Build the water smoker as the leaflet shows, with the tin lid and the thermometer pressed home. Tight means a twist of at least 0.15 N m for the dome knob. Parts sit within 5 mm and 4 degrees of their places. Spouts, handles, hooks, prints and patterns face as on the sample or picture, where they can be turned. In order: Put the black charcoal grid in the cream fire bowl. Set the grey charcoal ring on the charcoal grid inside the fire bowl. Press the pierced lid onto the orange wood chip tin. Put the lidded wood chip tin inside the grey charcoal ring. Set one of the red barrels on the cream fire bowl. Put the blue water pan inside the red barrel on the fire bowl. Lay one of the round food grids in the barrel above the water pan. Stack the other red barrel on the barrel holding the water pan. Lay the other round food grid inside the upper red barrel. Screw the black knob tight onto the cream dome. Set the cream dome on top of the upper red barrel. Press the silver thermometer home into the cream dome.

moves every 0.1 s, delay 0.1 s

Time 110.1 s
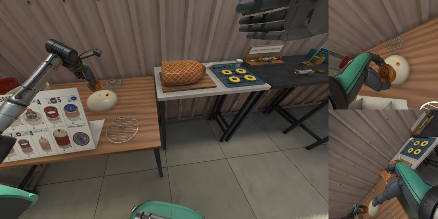C546 R542505326417517553555517582096t515488623i521606624m504606625r487607622l472604602e622546241 L404573374497600504547505412056t515488625i524417626m506417625r490458556l478458551e391556275 E510536

L476463476500509500500
L479468480500507500500
L484476485500505500500e488482485
L491485490499504500500
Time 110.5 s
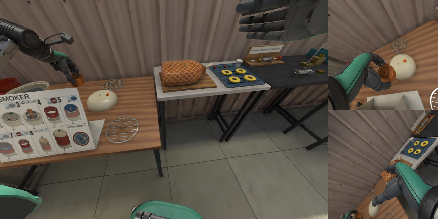C546 R542505326417517553555517582096t515488623i521606624m504606625r487607622l472604602e622546241 L394559365498600504537505407056t515488625i524417626m506417625r490458556l478458551e382547266 E510536

L496493495
L499498499
hold
hold
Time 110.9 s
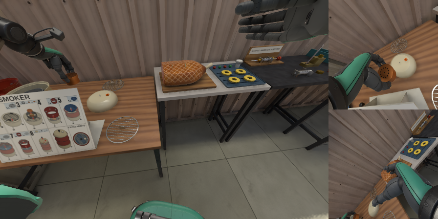C546 R542505326417517553555517582096t515488623i521606624m504606625r487607622l472604602e622546241 L392557363498600504534504406056t515488625i524417626m506417625r490458556l478458551e380544263 E510536

Lt500485498r500499500
B500501500
B500502500
B500504499
B499506499
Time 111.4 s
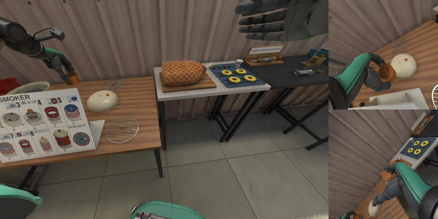C546 R542505326417517553555517582096t515488623i521606624m504606625r487607622l472604602e622546241 L392557363498600504534504406056t515488624i524417626m506417625r490457556l478458551e380544263 E510536

B499507499
B499508499
B499509498
B499509498
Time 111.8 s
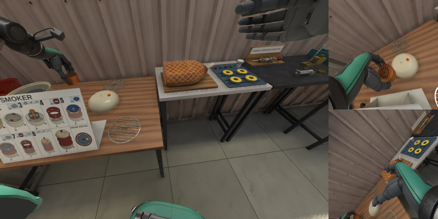C546 R542505326417517553555517582096t515488623i521606624m504606625r487607622l472604602e622546241 L392557363498600504534504406056t515488624i524417626m506417625r490457556l478458551e381544263 E510536

B499509498
B499510498
B499511498
B500510498
